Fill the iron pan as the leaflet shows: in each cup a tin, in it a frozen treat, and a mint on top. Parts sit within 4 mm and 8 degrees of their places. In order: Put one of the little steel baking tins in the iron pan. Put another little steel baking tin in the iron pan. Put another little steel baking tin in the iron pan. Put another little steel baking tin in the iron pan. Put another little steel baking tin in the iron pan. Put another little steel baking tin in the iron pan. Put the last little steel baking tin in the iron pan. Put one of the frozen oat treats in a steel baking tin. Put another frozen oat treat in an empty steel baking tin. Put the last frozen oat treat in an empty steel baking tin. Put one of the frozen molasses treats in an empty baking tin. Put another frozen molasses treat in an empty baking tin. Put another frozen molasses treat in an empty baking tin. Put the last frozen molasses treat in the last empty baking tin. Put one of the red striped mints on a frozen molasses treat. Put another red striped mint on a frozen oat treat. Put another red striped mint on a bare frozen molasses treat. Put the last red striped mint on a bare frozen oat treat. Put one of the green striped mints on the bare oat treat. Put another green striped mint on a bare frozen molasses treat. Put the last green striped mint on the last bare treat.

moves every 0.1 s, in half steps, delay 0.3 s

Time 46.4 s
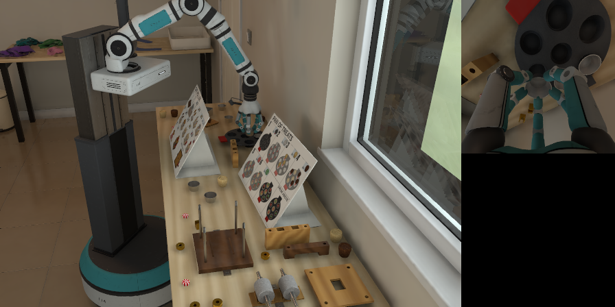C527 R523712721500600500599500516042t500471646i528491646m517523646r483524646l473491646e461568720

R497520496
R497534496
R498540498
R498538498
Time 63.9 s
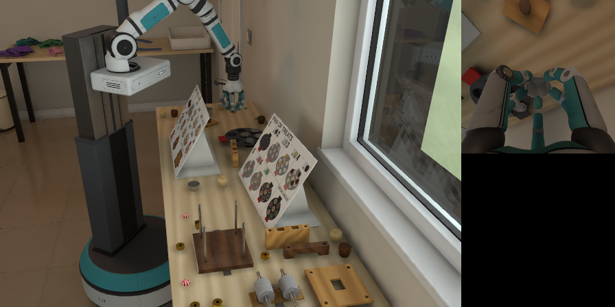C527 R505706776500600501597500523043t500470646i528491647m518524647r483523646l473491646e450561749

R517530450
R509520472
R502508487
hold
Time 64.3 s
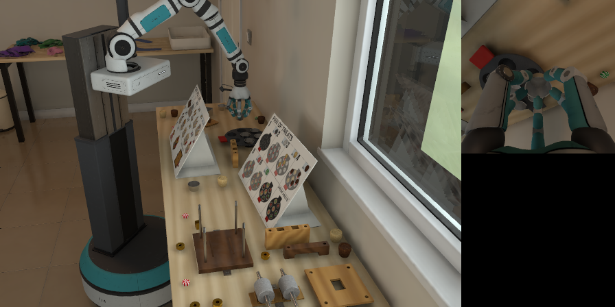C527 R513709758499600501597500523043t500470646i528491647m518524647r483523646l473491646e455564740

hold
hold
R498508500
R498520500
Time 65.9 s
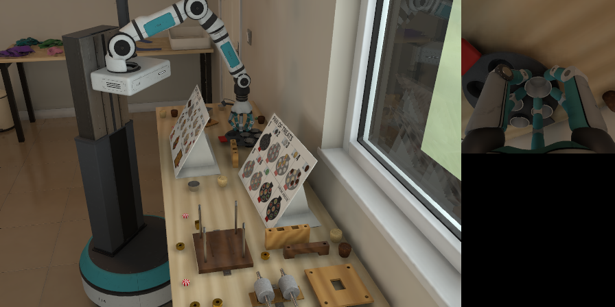C527 R515725754500600500597500523046t500469647i529491647m519525647r482524647l471491647e462575739

R498494498
R496482501l498499500
R495468507t500499500i501500500r499501500
R489448527t500496500i504499500m502503500r498504500l496499500
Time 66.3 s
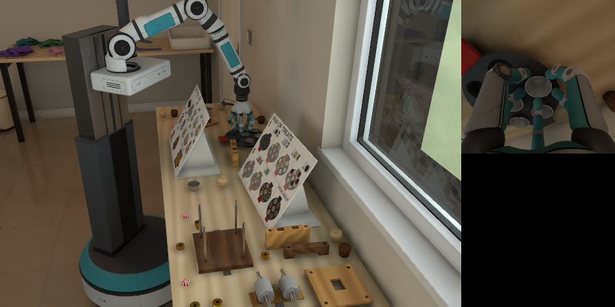C527 R515725754500600500597500523052t500466647i532490647m520528647r480527647l468490647e462576739

R481434548
R473434572500496500500
R468446589500494500500r499501500l499499500
R466462600500492500500
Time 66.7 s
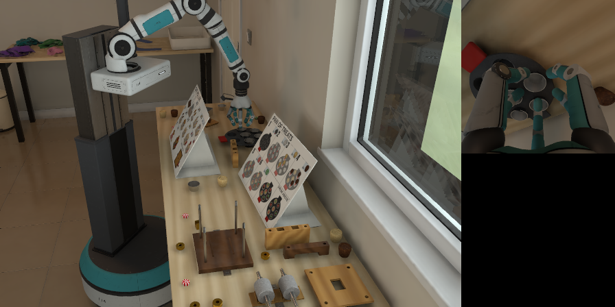C527 R513717758500600500597500523057t500463647i535489647m522530647r479529647l465489647e459571740

R466470602500492500500
R467476604500492500500
R465480604500492500500
R465486606502490500500
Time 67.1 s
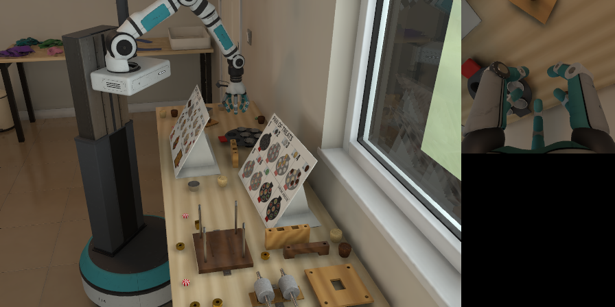C527 R507707777500600500596500527061t500462647i537488647m523531647r478531647l463488647e451563749

R465490606502490502500
R467496606502492502500
R467504606500492500500
R467512606500492500500
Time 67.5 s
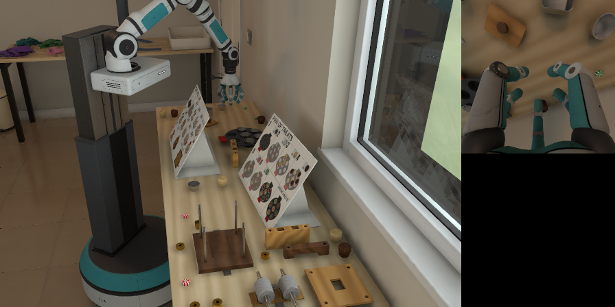C527 R500703800501600500594500534061t500462647i537488647m523531647r478531647l464488647e445563760

R466520602502492500500
R469530593502492500500
R472538580502494500500
R480534555
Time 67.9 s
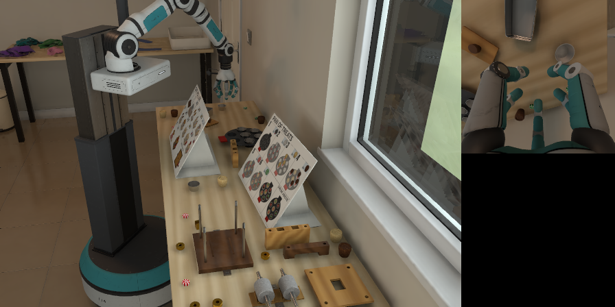C527 R493705823500600499592500539061t500462647i537488647m523531647r478531647l464488647e441570771

R489524530
R496512511
hold
hold
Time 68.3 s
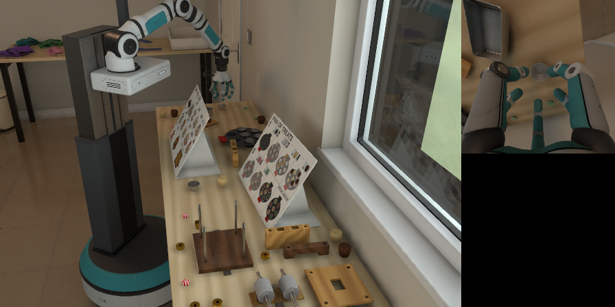C527 R489713838500600500591500542061t500462647i537488647m523531647r478531647l464488647e439580780

hold
hold
R498508498t500502500i498500500m499498500r501498500l502501500
R498518498t500503499i495501498m497496498r503496498l505502498
R497532496t500501500i498500500m499499500r501499500l501501500
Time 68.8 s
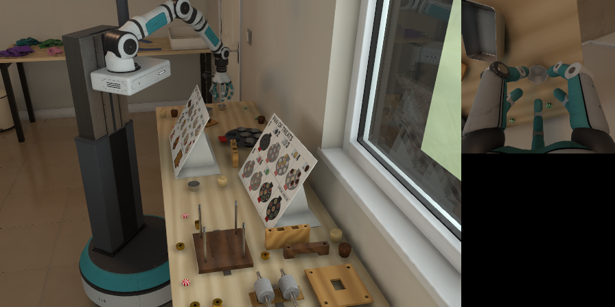C527 R488714839500600500591500542061t500462647i537488647m523531647r478531647l464488647e439582781

R497542496
R497540496
R498530498
R498520498
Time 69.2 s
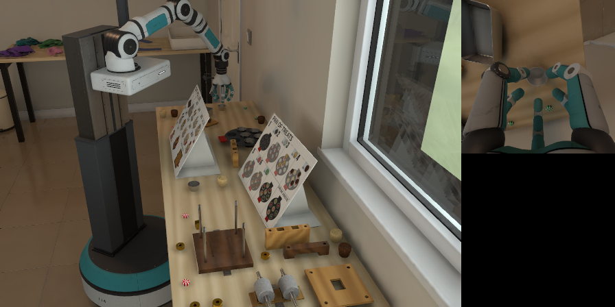C527 R488718839500600500591500542055t500464646i534489646m521529646r479529646l466489646e439585782

R497512496t500502500i498501500m499498500r501498500l502500500
R498504498t500505500i495502500m497495500r503495500l505501500
R498502498t500508500i495502500
Rt500505500i495502500m497495500r503495500l505502500
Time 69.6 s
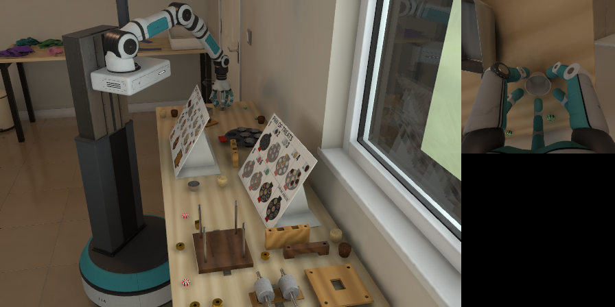C527 R488725839500600500591500542058t500463647i535488647m522530647r479530647l465489647e440591783

Rt500505500i495502500m496495500r503495500l505502500
Rt500504500i495502500r503496500l505502500
Rt500503499i497501498m497497498r503497498l503501498
R500496498t500504498i495502497m496495497r504495497l505502497
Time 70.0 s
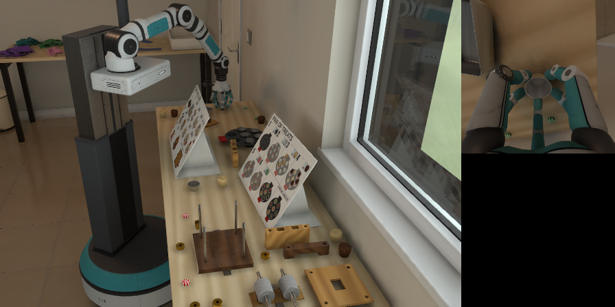C527 R488726839500600500591500542046t500470647i530490647m519525647r481525647l470490647e440592783

R499486496
R499470492500498500500t500504498i495501498
R501446482l504501498
R504430465
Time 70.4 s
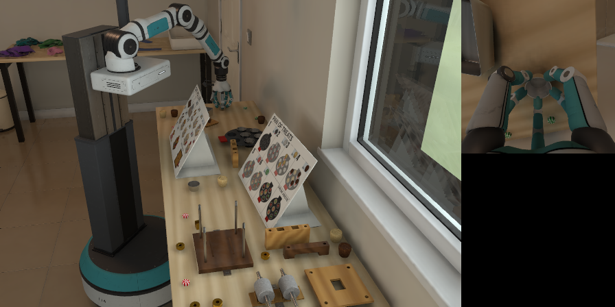C527 R488726839500600500591500542043t500471647i527491646m518524647r482524647l472491646e440591783

R507428440
R509436419
R513450406
R514464400
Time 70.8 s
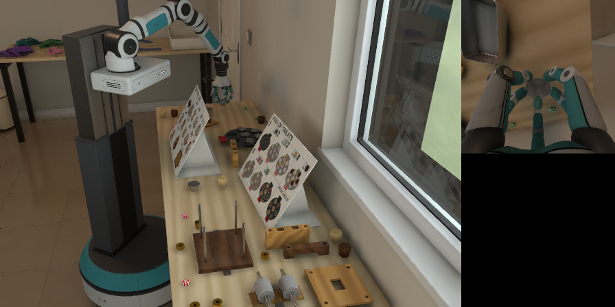C527 R489716835500600500590500543042t500471646i527491646m517523647r482524647l472491646e440582780

R513474396
R515480395
R517486395
R516490393
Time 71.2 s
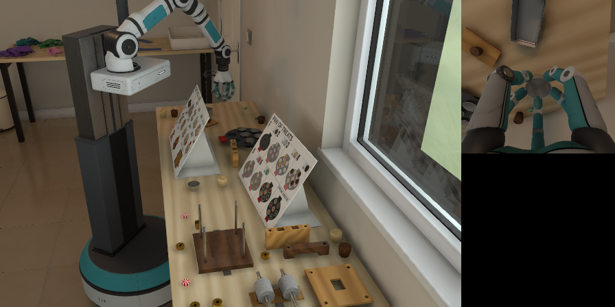C527 R491706816500600501590500543042t500471646i527491646m517523647r482524647l472491646e441567770

R515492393
R515492393
R515494395
R515496395
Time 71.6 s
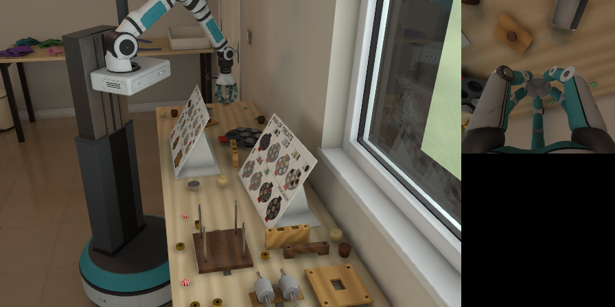C527 R495703794500600501590500543042t500471646i527491646m517523647r482524647l472491646e443559758

R516496393
R516496393
R515500393
R515504395
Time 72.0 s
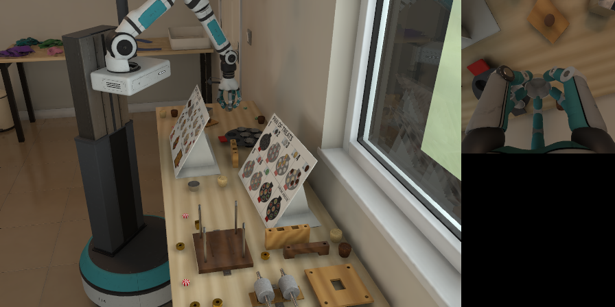C527 R499702772500600501590500543042t500471646i527491646m517523647r482524647l472491646e446555747

R515512397
R513520398l504500499
R511530406
R510536421
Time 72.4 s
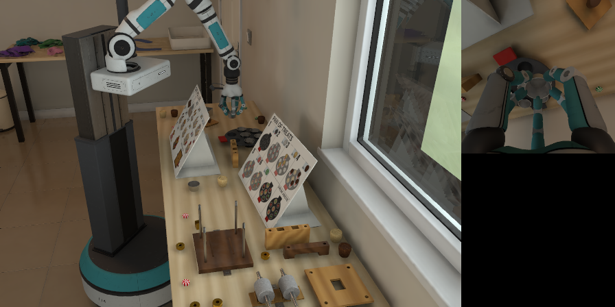C527 R503702749500600501590500543042t500471646i527491646m517523647r482524647l472491646e449554735

R506532448
R503524471
R500510488
hold
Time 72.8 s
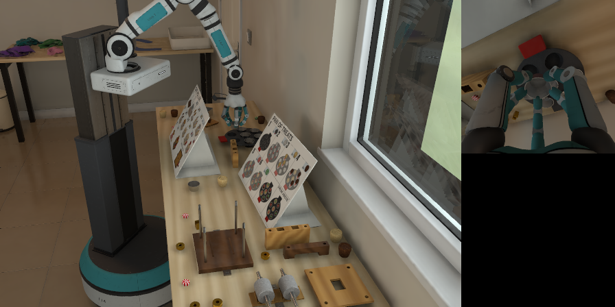C527 R506709729500600501590500543042t500471646i527491646m517523647r482523647l472491646e454558724

R498498498
hold
hold
hold
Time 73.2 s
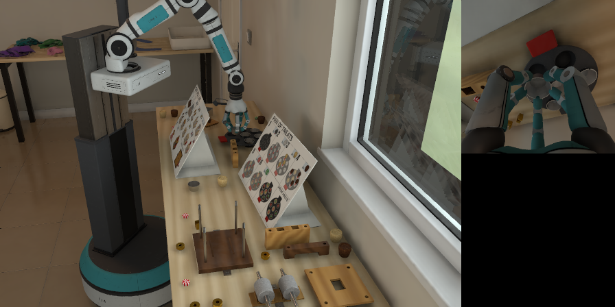C527 R507712725500600500590500543042t500471646i527491646m517523647r482523647l472491646e456561722

R496506501
R496518501
R496532499i496501499m497495497r505496497l503501499
R496542499
R498540498
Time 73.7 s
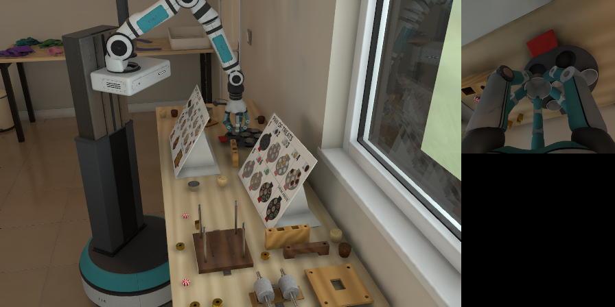C527 R507713725500600500590500543042t500471646i527491646m517523647r482523647l472491646e457561722

R498530500i497501499m497497499r503497499
R498518498t500501500i499500500m499499500r501499500l501500500
R498512498t500499500i501500500m500501500r499500500l499500500
R498506498
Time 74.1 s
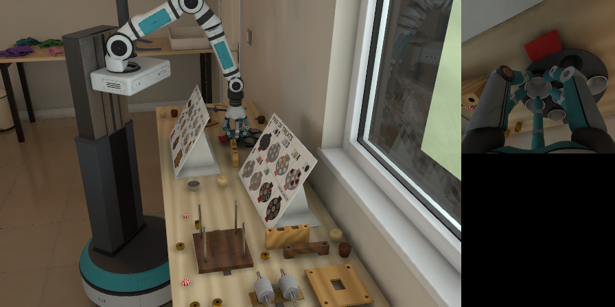C527 R507721725500600500590500543042t500471646i527491646m518523646r483523646l472491646e461567722

Rt500499500i501500500m500501500r499501500l499499500
R498498500t500499500i501500500m501501500l499499500
Rt500497500i503499500m502502500r498503500l497499500
Rt500497500i503499500m502503500
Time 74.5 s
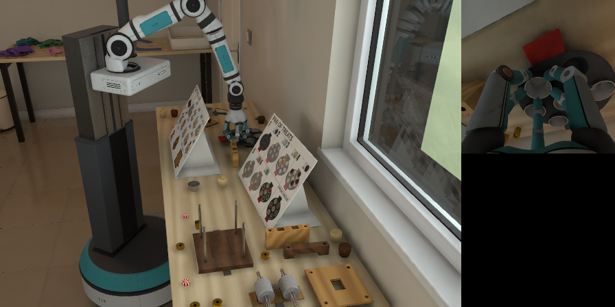C527 R507725725500600500590500543045t500469647i528490647m518524646r482524646l471491646e462570723

Ri503499500
R498496498t500498500l498500500
R498484498t500499500i502500500m500501500r500501500
R497468494t500499500i502500500m500502500r500502500l498500500
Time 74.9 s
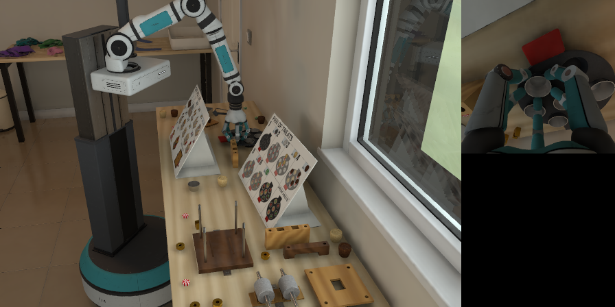C527 R507725726500600500590500543050t500467647i531490647m520526646r480526646l469490646e462570723

R499442482t500496500i504499500m502504500r498504500l496499500
R500424465500502500500
R505418442
R508424423
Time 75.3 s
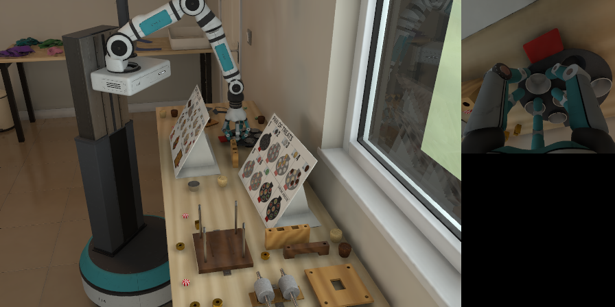C527 R507721725500600500590500543053t500465647i533489647m520528646r480528646l467489646e461567722

R509436409
R508446403
R509454399
R509460395
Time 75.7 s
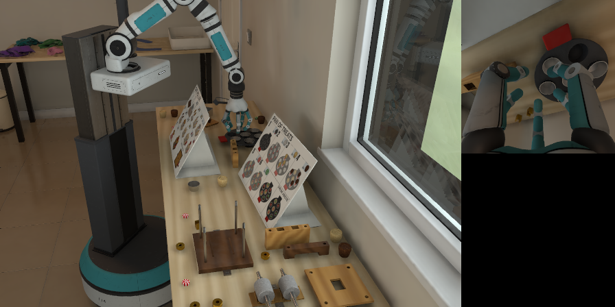C527 R508705714500600500591500542061t500461647i536488647m522531646r478531647l464488646e453556715

R506464393
R504464393
R498464394
R494466393
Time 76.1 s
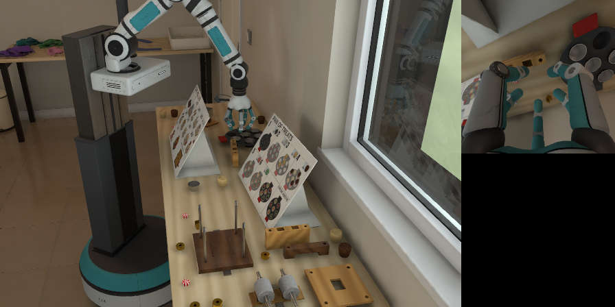C527 R511696693500600501591500542061t500461647i536488647m522531647r478531647l464488646e449552705

R490468392
R486474391
R480484392
R474492393
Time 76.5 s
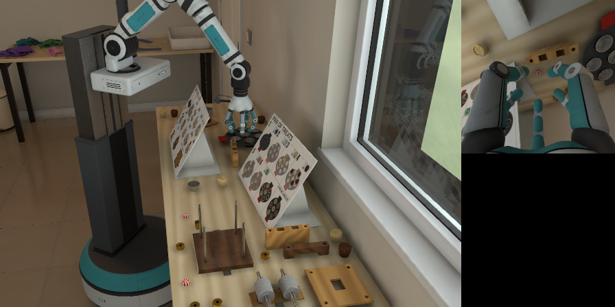C527 R511688670500600501591500542061t500461647i536488647m522531647r478531647l464488646e445552695

R462502395
R449512402
R432524419
R419534436
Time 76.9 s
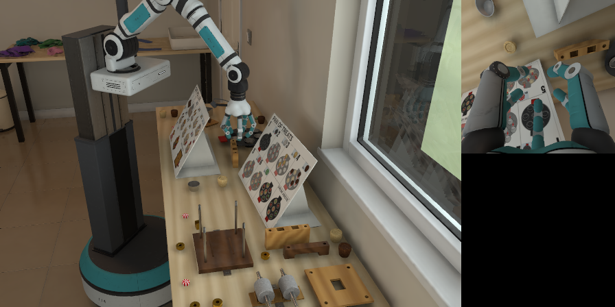C527 R507685647500600501591500542061t500461647i536488647m522531647r478531647l464488646e442553684

R410542454
R406546467
R406554477
R410560484
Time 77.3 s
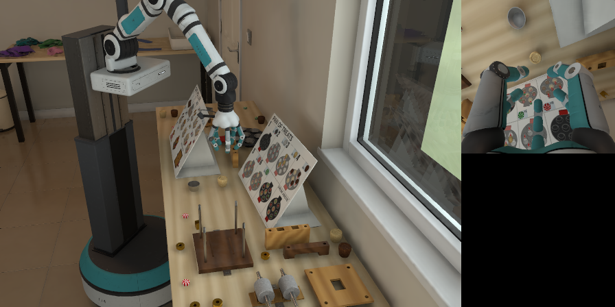C527 R494690629500600501591500542061t500461647i536488647m522531647r478531647l464488646e437556674

R419566491
R432566495
R455552496
R473534499
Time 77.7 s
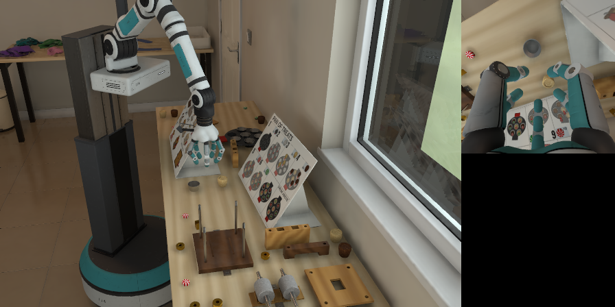C527 R475702623500600501591499542061t500461647i536488647m522531647r478531647l464488646e432557667

R488514500
hold
hold
R500498500
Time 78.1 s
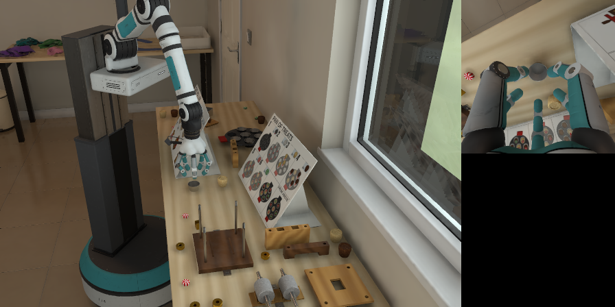C527 R465713622500600500591500542061t500461647i536488647m522531647r478531647l464488646e431562661

hold
R498504500t500502500i498500500m499499500r501499500l501500500
R498514502t500505498i493502498m496495498r504495498l506502498
R498526500t500502500i499500500m499499500r501499500l501500500
R498538500
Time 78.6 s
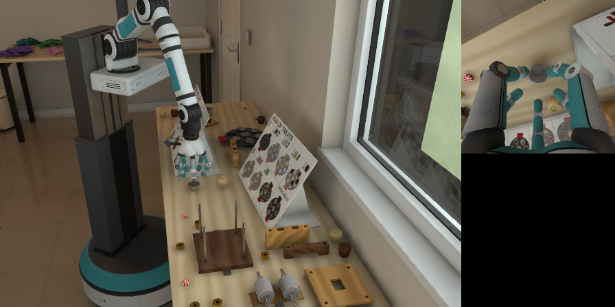C527 R464714622500600500591500542061t500461647i536488647m522531647r478531647l464488646e431563661

R498542500m501501501r499501501
R498536502
R498526502
R498516500
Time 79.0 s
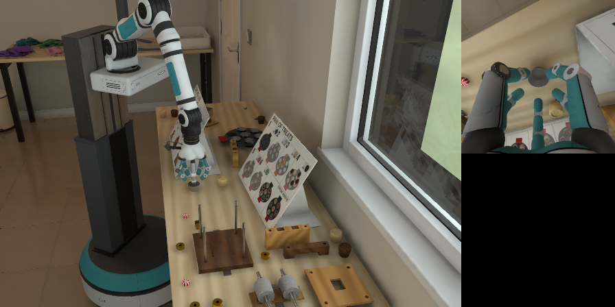C527 R464719622500600500591500542056t500464646i534489646m521529646r479529646l466489646e433567659

R498508500t500504500i497501500m498497500r502497500l502501500
R498504500t500505500i493502500m496494500r504494500l506502500
Rt500505500r503496500l509503500
Rt500505500i495502500m497496500r503496500l504501500
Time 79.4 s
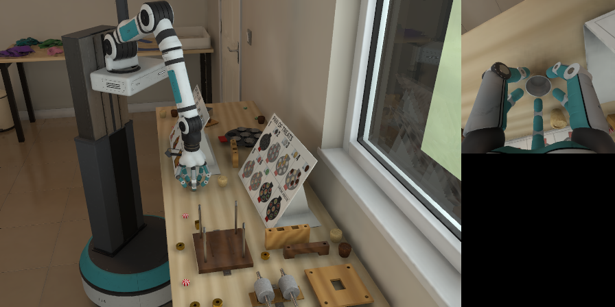C527 R464726622500600500591500542057t500464647i535489647m521530647r479530647l465489646e435572657

Rt500505500i495502500m497496500r503496500l504501500
Rt500502499i497501499m498498499r501498499l502501499
Rt500503498i494502497m496494497r503495497l507502497
hold
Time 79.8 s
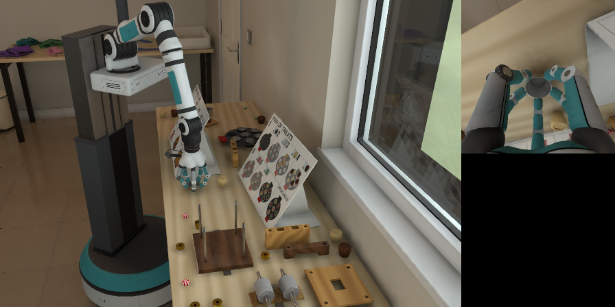C527 R464726622500600500591500542045t500470647i529490647m518525647r482525647l471491647e435572657

Rm497495498r503496498l506502498
R500498502r503497499l505502498
hold
hold
R498500502
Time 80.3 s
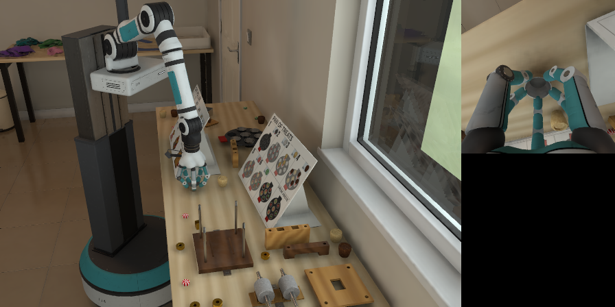C527 R464726622500600500591500542042t500471646i528491646m517523646r483523646l472491646e435572657

hold
R498496502
R500482502
R504466501
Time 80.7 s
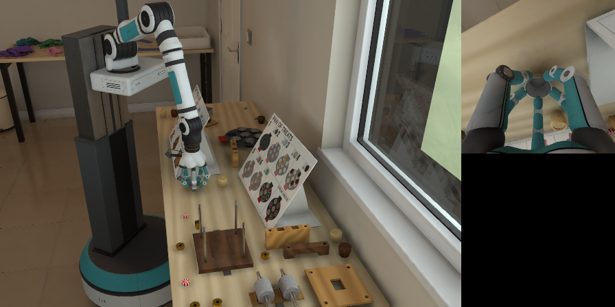C527 R464726622500600500591500542042t500471646i528491646m517524646r483523646l472491646e435572657

R517442503
R534420506
R554412508
R569416511500498500500
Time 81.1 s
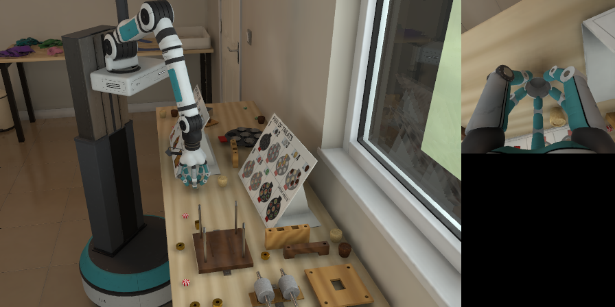C527 R465723622500600500591500542042t500471646i528491646m517524646r483523646l472491646e434570658

R581422517
R586426523500500500500
R586434533
R583438543
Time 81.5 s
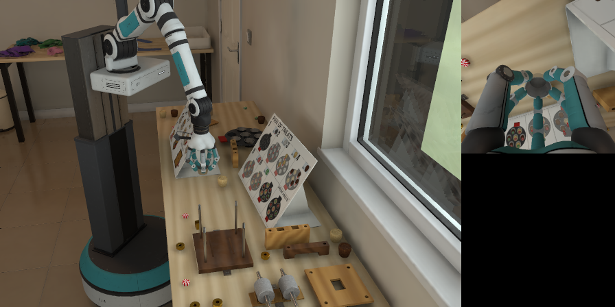C527 R476706624500600500590500543042t500471646i528491646m517524646r483523646l472491646e434560666

R576444559
R567450573
R549460588
R533470602
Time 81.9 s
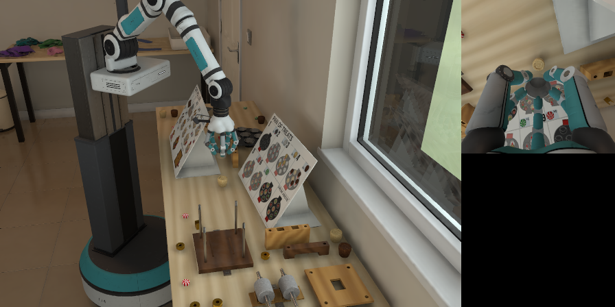C527 R494692631500600500590500543042t500471646i528491646m517524646r483523646l472491646e438556675

R518482608
R507490613
R499498614
R497504613
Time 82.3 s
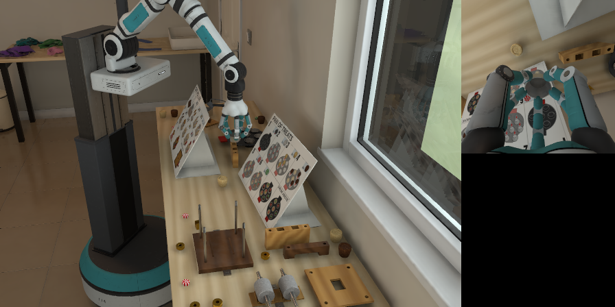C527 R506683649500600499590500543042t500471646i528491646m517524646r483523646l472491646e440551686

R494512611
R494518611
R494522609
R492524609i495501498l506501498
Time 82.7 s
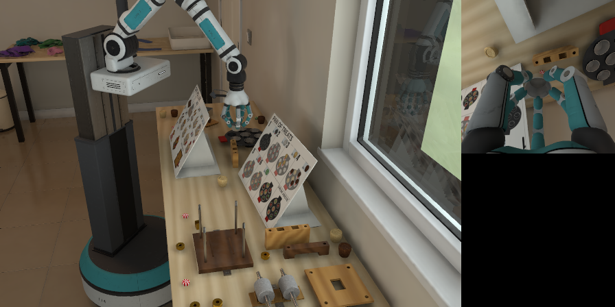C527 R507683673500600499591500543042t500471646i528491646m517524646r483523646l472491646e440546698

R492528609
R490530608
R489532606
R487536604
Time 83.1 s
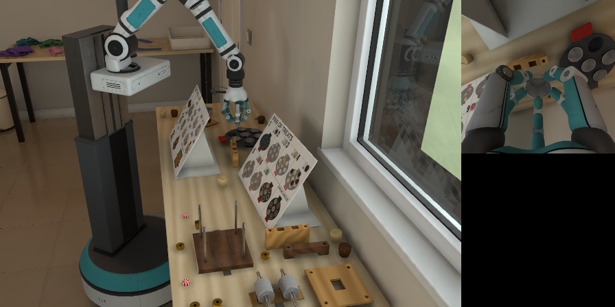C527 R506688697500600499590500543042t500471646i528491646m517524646r483523646l472491646e443546708

R487544602
R488550598
R490558585
R489562571
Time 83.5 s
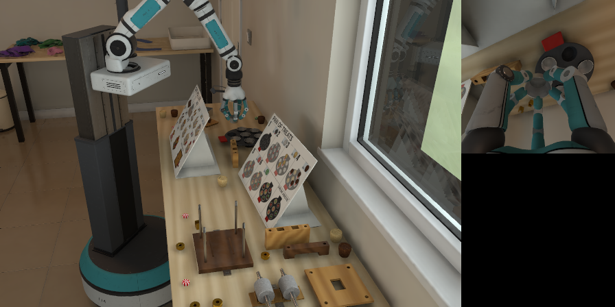C527 R505695720500600499590501543042t500471646i528490646m517523646r483523646l472491646e446548719

R492552546
R495534525
R496514509
hold
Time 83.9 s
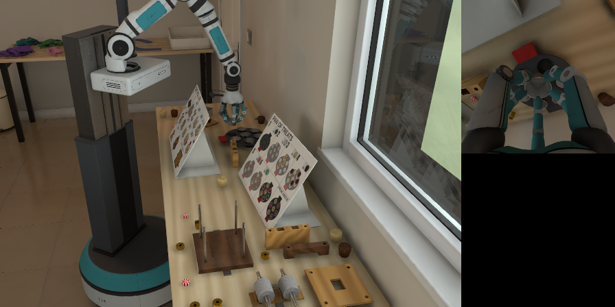C527 R503708739500600499590501543042t500471646i528490646m517523646r483523646l472491646e452557730

R498498498
hold
hold
Ri495502498m498495497r502496498
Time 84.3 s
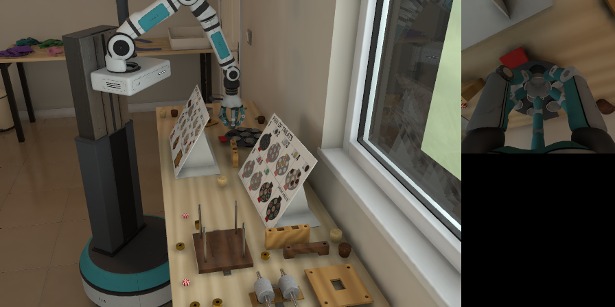C527 R502713743500600500590500543042t500471646i528490646m517523646r483523646l472491646e455560733

R498496498
hold
hold
hold
R498508498
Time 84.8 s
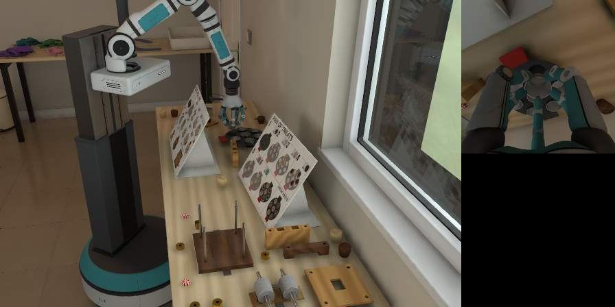C527 R502713742500600500590500543042t500471646i528490646m517523646r483523646l472491646e455560733

R498518498
R498532498
R496540499
R496538499
